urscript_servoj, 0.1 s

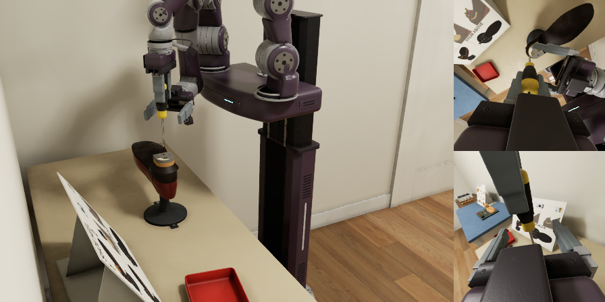R joints -40 15 59 115 -1 -89 0, 379 84 349, 74 65 -17, 66 -76 0, 94. L joints -16 6 15 110 0 48 -33, 384 96 413, 1 0 -100, -76 -65 -1, 29. Torso joints 833. Base. Camera 897 1265 795, -48 -78 -40, -85 53 -1
servoj([-0.7019, 0.2700, 1.0215, 2.0020, -0.0125, -1.5561, -0.0005]) # right
rq_move(1) # right
servoj([-0.2821, 0.1042, 0.2659, 1.9217, -0.0008, 0.8348, -0.5782]) # left
rq_move(177) # left
set_torso([0.833])
set_base([0.000, 0.000, 0.0000])

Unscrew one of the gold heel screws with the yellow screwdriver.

servoj([-0.6993, 0.2205, 0.9313, 2.1116, -0.0098, -1.2893, 0.0002]) # right
servoj([-0.3464, 0.1148, 0.2669, 1.9113, -0.0027, 0.8334, -0.5129]) # left
rq_move(255) # left
